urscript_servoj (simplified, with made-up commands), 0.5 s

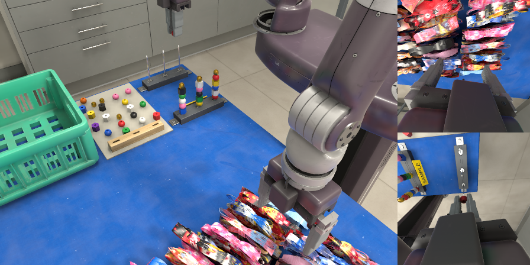R joints 58 6 29 117 1 28 -66, 218 -441 160, 1 0 -100, 12 -99 0, 16. L joints -2 19 26 115 0 19 2, 372 179 107, 0 0 -100, 0 -100 0, 94. Torso joints 766. Base. Camera 650 329 566, -41 -61 -68, -83 56 0
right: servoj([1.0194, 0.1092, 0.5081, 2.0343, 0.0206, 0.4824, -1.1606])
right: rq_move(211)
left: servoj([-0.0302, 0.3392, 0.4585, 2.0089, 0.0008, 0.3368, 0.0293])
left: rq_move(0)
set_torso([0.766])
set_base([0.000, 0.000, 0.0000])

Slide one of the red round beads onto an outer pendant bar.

right: servoj([1.0512, 0.1386, 0.5487, 2.0434, 0.0061, 0.4118, -1.0607])
right: rq_move(255)
left: servoj([-0.0303, 0.3380, 0.4591, 2.0100, 0.0005, 0.3353, 0.0298])
set_base([0.000, 0.000, 0.0001])
